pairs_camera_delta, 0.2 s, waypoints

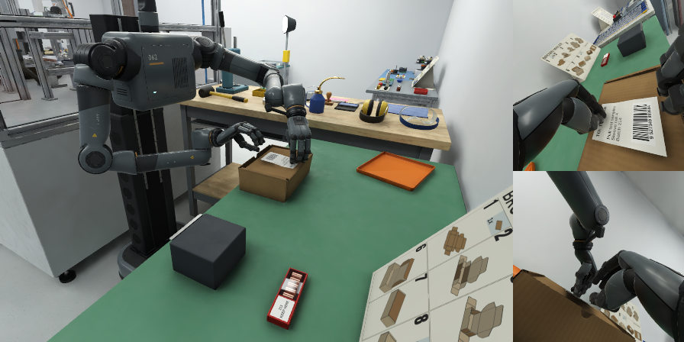R 5 -88 938, 80 58 -18, 39 -72 -58, 16, tips 16 31 123, 25 63 124, 6 63 125, -14 63 121. L 120 -38 900, -1 95 30, -13 -30 94, 0, tips 15 -46 121, 24 -51 125, 6 -50 123, -13 -51 121. Base. Camera 1275, 3 -90 -44

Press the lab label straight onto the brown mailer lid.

R: position x=+2 y=+2 z=+0 rotation rx=+0.1 ry=-0.1 rz=+0.1 grip=+1 thumb thumb_x=+0 thumb_y=-1 thumb_z=+0 index index_x=+0 index_y=-1 index_z=+0 middle middle_x=+0 middle_y=+0 middle_z=+0 ring ring_x=+0 ring_y=+0 ring_z=+0 | L: position x=+1 y=+11 z=+9 rotation rx=+1.1 ry=-0.3 rz=+0.4 grip=+1 thumb thumb_x=+6 thumb_y=-28 thumb_z=-16 index index_x=-2 index_y=+21 index_z=-11 middle middle_x=+0 middle_y=+10 middle_z=-5 ring ring_x=+0 ring_y=+0 ring_z=+0 | base forward=+0 left=+0 turn_left=+0.0
